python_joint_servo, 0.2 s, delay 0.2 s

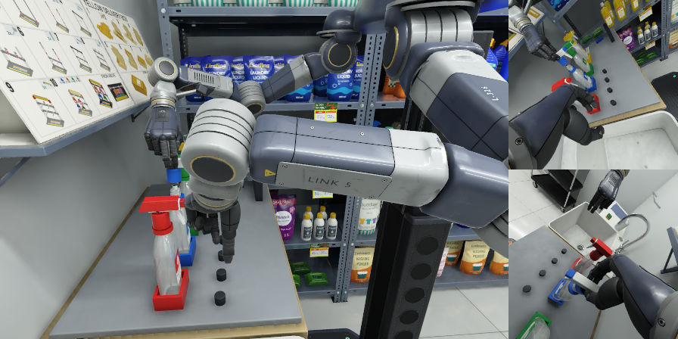R joints 10 66 -50 55 75 -89 -62, 567 -22 323, 2 -9 -100, -9 99 -9, 15, tips 15 32 124, 24 62 125, 7 62 125, -10 43 56, -22 42 51. L joints 79 63 -83 92 97 -82 -67, 416 295 282, 0 0 -100, -24 97 0, 38, tips 15 -20 124, 23 -73 125, 6 -73 125, -10 -41 66, -21 -39 60. Torso joints 825. Base. Camera 383 679 563, -5 -93 -36, -100 5 -1
right.servo_j([0.176, 1.160, -0.876, 0.955, 1.305, -1.558, -1.081])
right.gripper.move(0.015)
right.move_thumb(0.015, 0.032, 0.124)
right.move_index(0.024, 0.062, 0.125)
right.move_middle(0.007, 0.062, 0.125)
right.move_ring(-0.010, 0.043, 0.056)
right.move_little(-0.022, 0.042, 0.051)
left.servo_j([1.383, 1.095, -1.457, 1.608, 1.687, -1.424, -1.163])
left.gripper.move(0.038)
left.move_thumb(0.015, -0.020, 0.124)
left.move_index(0.023, -0.073, 0.125)
left.move_middle(0.006, -0.073, 0.125)
left.move_ring(-0.010, -0.041, 0.066)
left.move_little(-0.021, -0.039, 0.060)
torso.move(0.825)
base.move(0.000, 0.000, 0.000)

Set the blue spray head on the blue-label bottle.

right.servo_j([0.199, 1.116, -0.858, 0.955, 1.318, -1.529, -1.131])
right.gripper.move(0.000)
right.move_thumb(0.016, 0.043, 0.121)
right.move_index(0.023, 0.056, 0.123)
right.move_middle(0.006, 0.056, 0.123)
right.move_ring(-0.010, 0.042, 0.056)
right.move_little(-0.021, 0.041, 0.051)
left.servo_j([1.381, 1.095, -1.457, 1.607, 1.687, -1.423, -1.163])
left.move_thumb(0.016, -0.021, 0.124)
left.move_ring(-0.010, -0.041, 0.067)
